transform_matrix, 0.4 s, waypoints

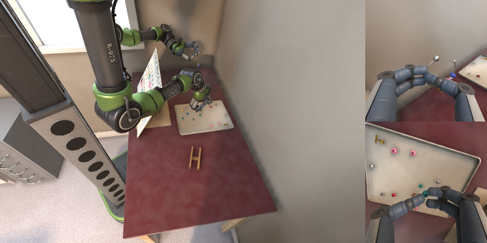R 443 -176 82, 2 0 -100, -99 14 -2, 2, tips 0 -11 129, 12 11 131, -12 6 129. L 629 64 231, 63 -77 -14, -72 -51 -47, 0, tips 0 3 129, 12 -6 132, -12 -6 132. Base. Camera -38 -600 732, 42 49 -77, 78 -63 2
right matrix: -0.140 -0.990 0.017 0.443 -0.990 0.140 -0.004 -0.176 0.001 -0.018 -1.000 0.082; gripper: 0.002; thumb: 0.000 -0.011 0.129; index: 0.012 0.011 0.131; middle: -0.012 0.006 0.129
left matrix: -0.292 -0.721 0.628 0.629 -0.395 -0.507 -0.766 0.064 0.871 -0.472 -0.137 0.231; gripper: 0.000; thumb: 0.000 0.003 0.129; index: 0.012 -0.006 0.132; middle: -0.012 -0.006 0.132
base: 0.000 0.000 0.000

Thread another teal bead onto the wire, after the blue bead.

right matrix: -0.165 -0.986 0.005 0.500 -0.986 0.165 -0.028 -0.106 0.027 -0.009 -1.000 0.155; gripper: 0.000; thumb: 0.000 -0.008 0.128; index: 0.012 0.007 0.129; middle: -0.012 0.006 0.130
left matrix: -0.292 -0.721 0.628 0.629 -0.394 -0.507 -0.766 0.064 0.871 -0.472 -0.136 0.231; thumb: 0.000 0.000 0.127; index: 0.012 -0.001 0.129; middle: -0.012 -0.002 0.129
base: 0.000 0.000 0.001
